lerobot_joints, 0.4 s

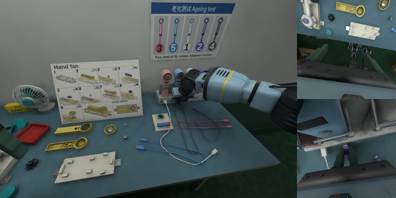R joints 122 32 -100 70 79 -62 40, 717 -234 36, 40 2 -92, 4 -100 0, 15. L joints 151 69 -88 129 117 -106 64, 356 300 236, 0 0 -100, 0 -100 0, 110. Torso joints 342. Base. Camera 221 -9 455, 79 -8 -61, -10 -99 0
{"right_j1.pos": 122.1, "right_j2.pos": 31.5, "right_j3.pos": -99.8, "right_j4.pos": 69.6, "right_j5.pos": 78.7, "right_j6.pos": -62.2, "right_j7.pos": 40.1, "right_grip.pos": 13, "left_j1.pos": 150.8, "left_j2.pos": 68.7, "left_j3.pos": -87.9, "left_j4.pos": 128.7, "left_j5.pos": 117.4, "left_j6.pos": -105.6, "left_j7.pos": 64.1, "left_grip.pos": 100, "t1.pos": 342.1, "forward.pos": 0.0, "left.pos": 0.0, "turn_left.pos": 0.0}

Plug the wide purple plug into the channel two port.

{"right_j1.pos": 121.5, "right_j2.pos": 29.7, "right_j3.pos": -99.1, "right_j4.pos": 65.7, "right_j5.pos": 79.5, "right_j6.pos": -62.1, "right_j7.pos": 37.8, "right_grip.pos": 7, "left_j1.pos": 150.7, "left_j2.pos": 68.6, "left_j3.pos": -88.0, "left_j4.pos": 128.5, "left_j5.pos": 117.3, "left_j6.pos": -105.6, "left_j7.pos": 63.9, "left_grip.pos": 100, "t1.pos": 342.1, "forward.pos": -0.1, "left.pos": 0.0, "turn_left.pos": 0.0}
